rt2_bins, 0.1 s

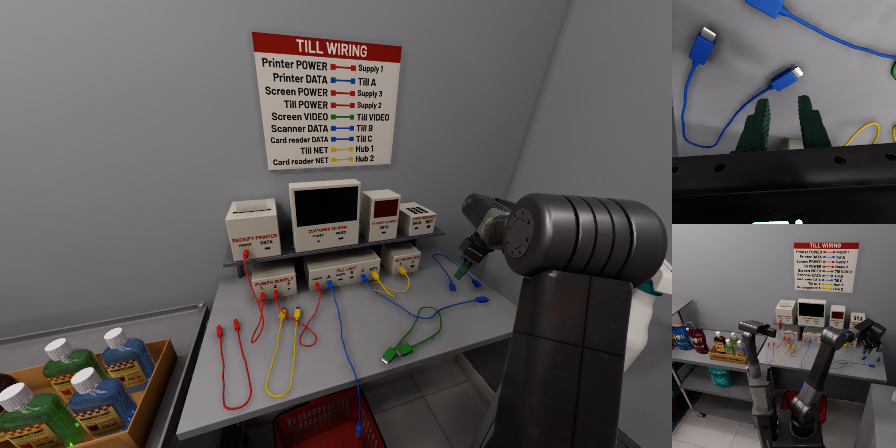R 520 388 992, -6 27 -96, -98 -21 0, 27. Base. Head 60 24. Camera -122 81 1426, 46 79 -41, 86 -51 0

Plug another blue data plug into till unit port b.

0 126 128 128 129 129 104 193 128 128 128 128 128
